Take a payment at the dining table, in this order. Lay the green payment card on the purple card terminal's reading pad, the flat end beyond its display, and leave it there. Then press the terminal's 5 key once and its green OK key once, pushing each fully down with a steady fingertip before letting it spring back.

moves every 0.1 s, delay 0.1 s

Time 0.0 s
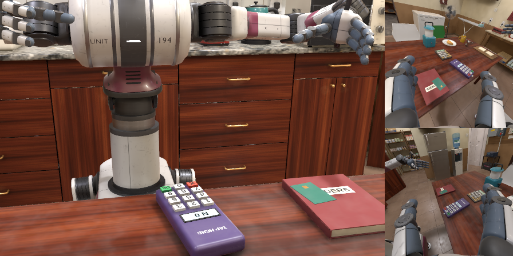C518 R436510429597521488487505401126t500425645i523574647m500574647r477574647e318509486 L576524471455529415411488543126t500576645i523426647m500426647r477426647e585524596

hold
Li500498499r500498499
Li500490495r500490495
Li500486493r500486493
Li500480489r500480489
Li500484491r500484491
Li500487491r500487491
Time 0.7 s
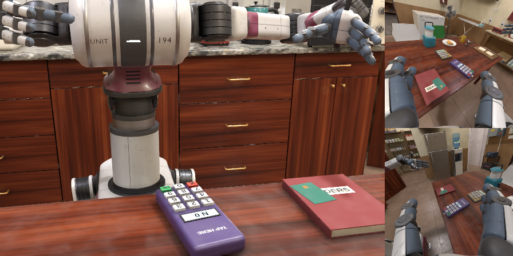C518 R436510429597521488487505401126t500425645i523574647m500574647r477574647e318509486 L576524471455529415411488543126t500576645i523409638m500426647r477409638e585524596

Li500491492r500491492
hold
Lt500499500m500501500
L499501498502499500500t500491500m500509500
L498502495504498499500t500488500m500512500
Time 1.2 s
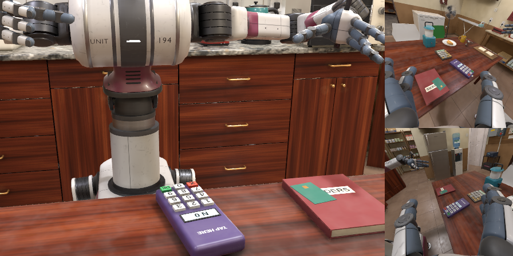C518 R436510429597521488487505401126t500425645i523574647m500574647r477574647e318509486 L576524471456530415410487542126t500574645i523398629m500428647r477398629e585523596

L496505490508496499500t500489500m500511500
L494509485511494499500t500491499m500511499
L492514480513493498500t500492500m500511500
L491518477514493498500t500493500m500511500
L491520477514493498500t500494500m500512500
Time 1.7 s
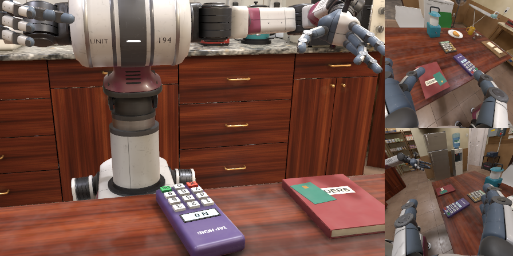C518 R436510429597521488487505401126t500425645i523574647m500574647r477574647e318509486 L573530462465547419406482530095t500559645i523398629m500447647r477398629e590514588

L491522478513493498500t500493500m500512497
L492524480513493498500t500493499m500512492
L492525481513493498500t500492499m500511489
L493526481514493498500t500491499m500505493
L493526482514493499500t500491496m500504493
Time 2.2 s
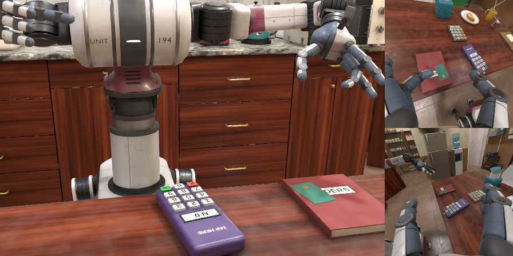C518 R436510429597521488487505401126t500425645i523574647m500574647r477574647e318509486 L569543452476567430403479514068t500550645i523398629m500464637r477398629e597513570

L494527483514493498500t500490493
L494528484513493498500t500490490
L494529485513493498500t500494492m500500499
L494529486514493498500t500496494
L494529487514493498500t500498496
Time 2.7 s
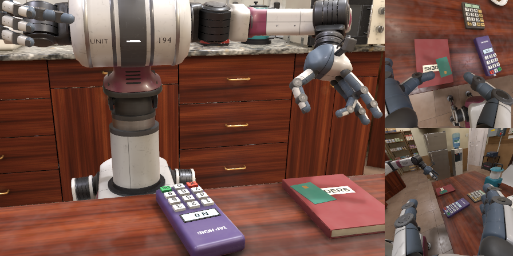C518 R436510429597521488487505401126t500425645i523574647m500574647r477574647e318509486 L566559444485583447402480496053t500537635i523398629m500466633r477398629e600517550

L495530488513493498500t500498500i500500501m500504499r500500501
L496531489513493498500t500495502i500502502m500512497r500502502
L496531489514493498500t500500499i500500501m500499500r500500501
L496530490514493498500
L497529492514494498500e492512467
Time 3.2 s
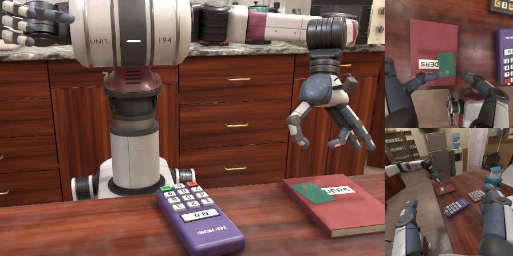C518 R436510429597521488487505401126t500425645i523574647m500574647r477574647e318509486 L564575438493595468403486479047t500534632i523398629m500469633r477398629e598522530

L497527494513494498500m500497501e491511470
L498525495513493498500e490510471
L499521496513493498500
L499519497513494498500
L499515497511495498500
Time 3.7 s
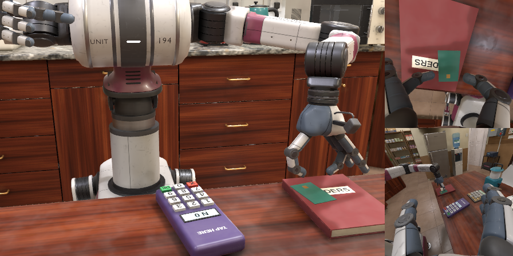C518 R436510429597521488487505401126t500425645i523574647m500574647r477574647e318509486 L563588436498600492406496466052t500536631i523397629m500466633r477397629e593527515

L499511498508496498500
L500508499505497499500
L500506500
hold
hold
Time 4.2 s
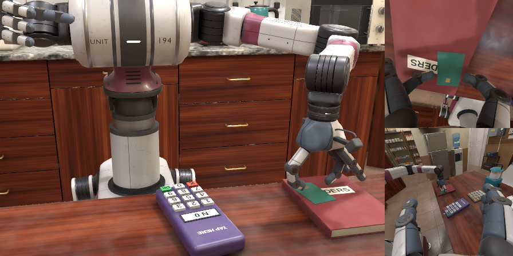C518 R436510429597521488487505401126t500425645i523574647m500574647r477574647e318509486 L563592436500600500408500461052t500536631i523397629m500466633r477397629e591528510

hold
L500501500
L499504501500501500500
L499505502
L499505503500501500500
L499506502
